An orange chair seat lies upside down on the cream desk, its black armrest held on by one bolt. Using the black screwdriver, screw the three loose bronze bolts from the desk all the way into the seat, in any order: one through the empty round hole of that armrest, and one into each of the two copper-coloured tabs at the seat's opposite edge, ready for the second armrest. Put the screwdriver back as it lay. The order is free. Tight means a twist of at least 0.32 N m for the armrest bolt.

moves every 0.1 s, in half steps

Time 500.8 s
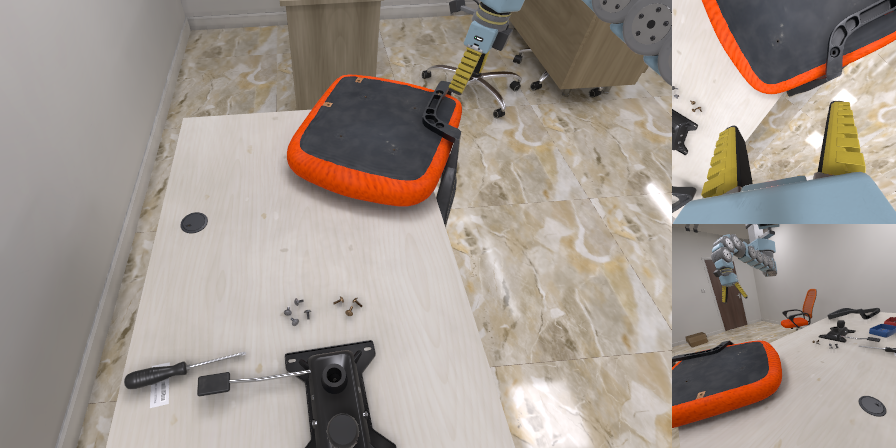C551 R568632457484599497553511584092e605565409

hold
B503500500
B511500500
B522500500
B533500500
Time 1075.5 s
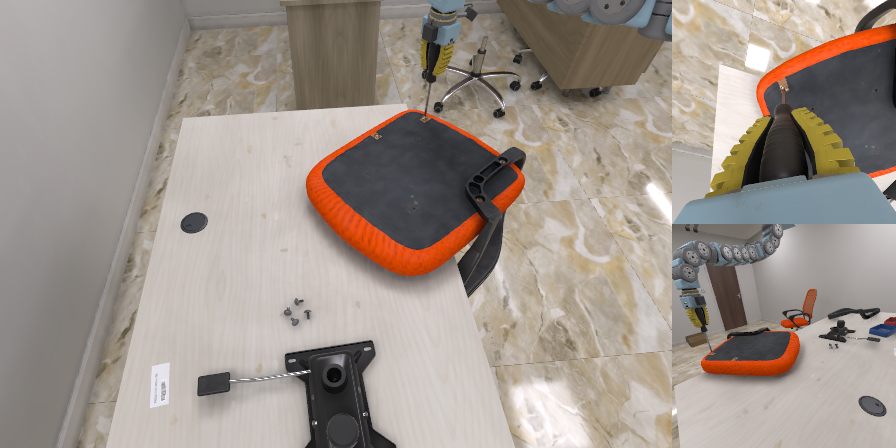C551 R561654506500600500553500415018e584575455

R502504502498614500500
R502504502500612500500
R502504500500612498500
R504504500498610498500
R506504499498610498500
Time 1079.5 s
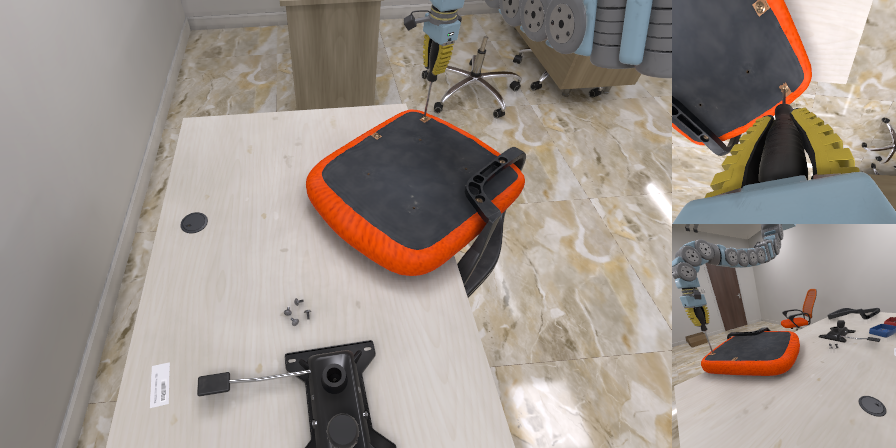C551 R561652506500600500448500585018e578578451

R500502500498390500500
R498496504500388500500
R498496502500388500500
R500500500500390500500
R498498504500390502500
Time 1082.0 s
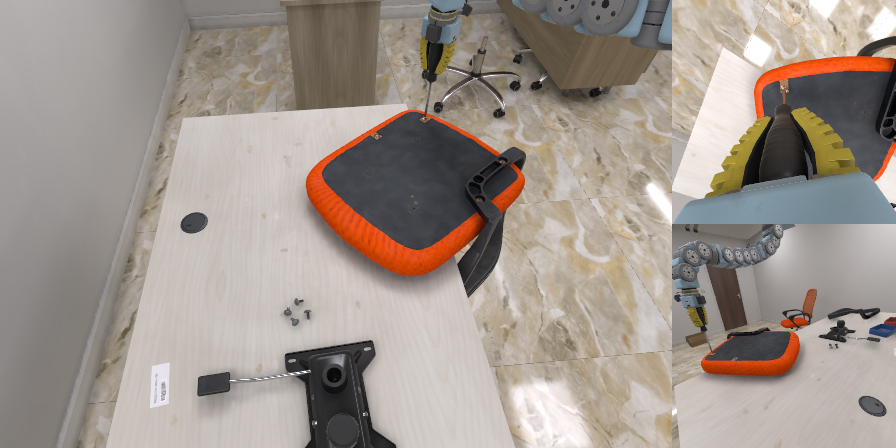C551 R561653506500600500580500440018e583576455

hold
hold
hold
R500502498
R498502498
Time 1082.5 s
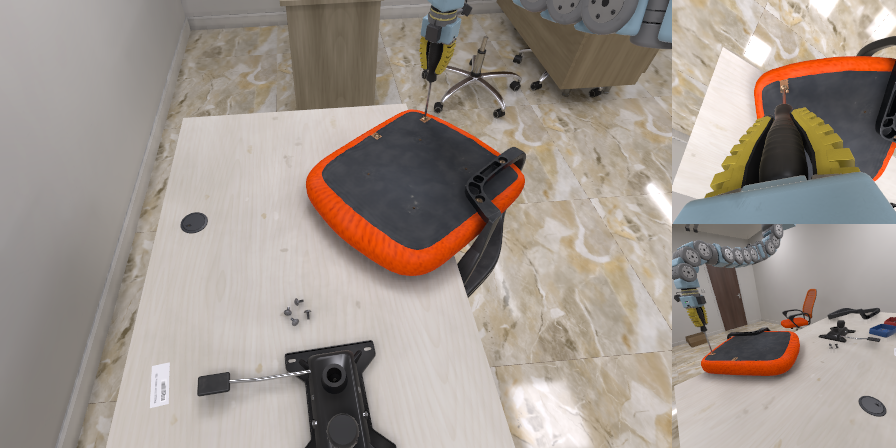C551 R561653506500600500580500440018e583576455

hold
R496502500
hold
hold
hold
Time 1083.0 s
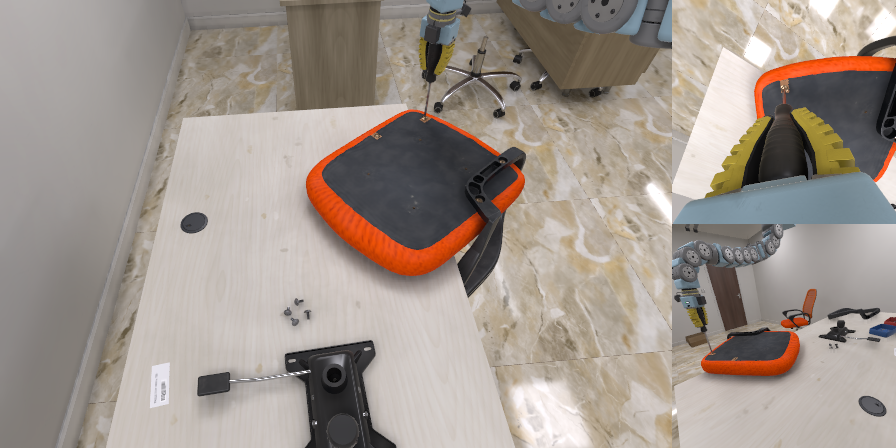C551 R561653506501600500580500440018e583576455

R500504500
R500506500500508502500
R500502500500548502500
R500504500500592502500
R500504500500608500500
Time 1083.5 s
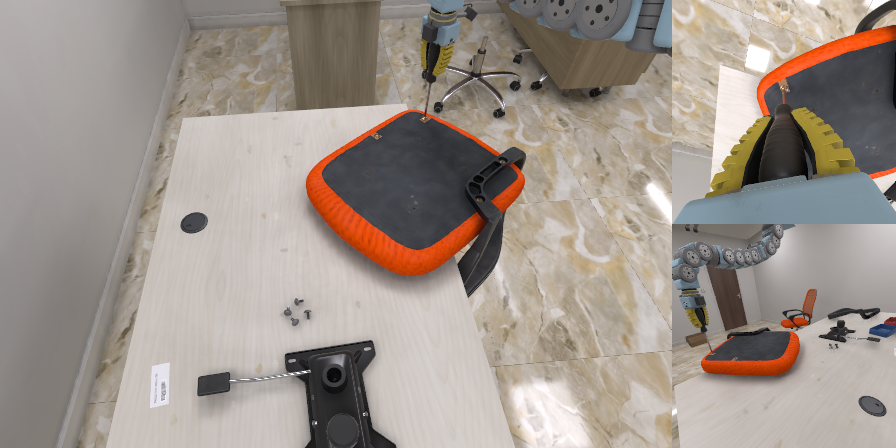C551 R561654506500600500553500415018e582578454

R502504500500610500500
R504504498500610500500
R504504498500608500500
R502504500498584500500
R502504500498554500500
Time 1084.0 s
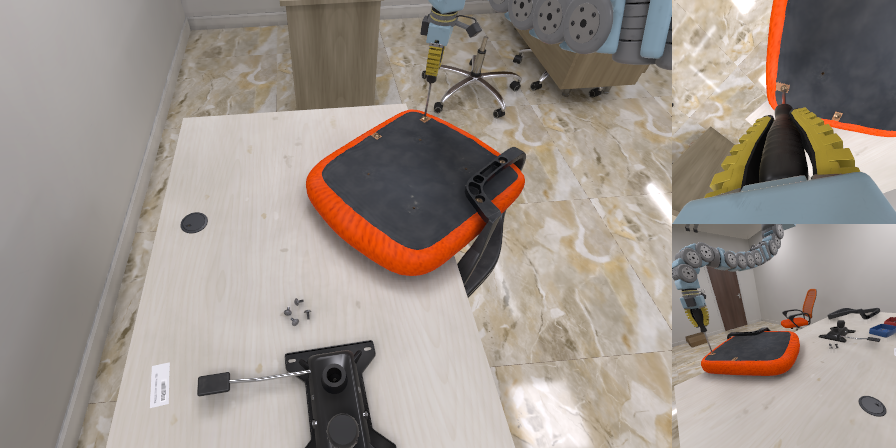C551 R562654506499600500460500408018e581580453

R502504498500540498500
R502504496500538498500
R502504498498538500500
R504504498498538500500
R502502496498554500500
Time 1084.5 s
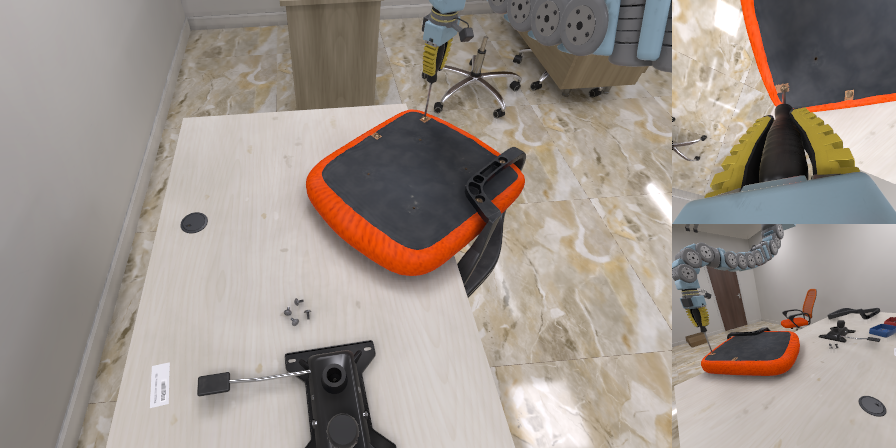C551 R562654506499600501433500426018e581581452

R502504498498582498500
R502502500498588500500
R502502498500564500500
R502502498500544500500
R500502500498538498500
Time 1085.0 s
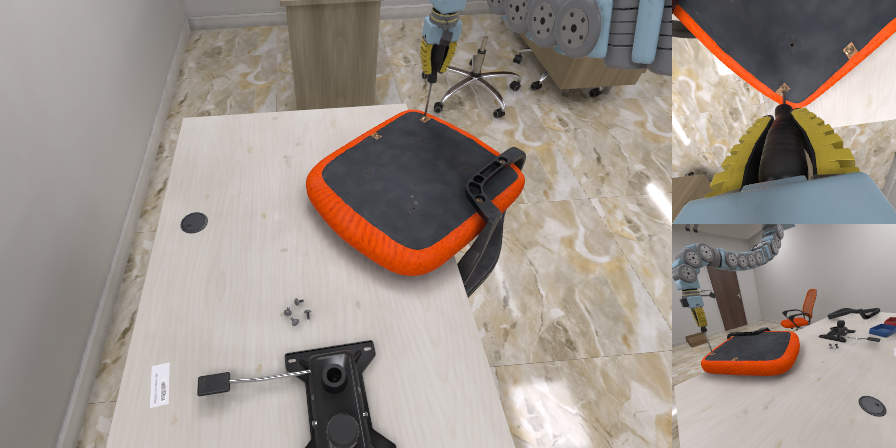C551 R562654506500600500401500485018e580581452

R502502498500536500500
R502502498500536500500
R502502500500544500500
R500502500498570500500
R502502498500596500500
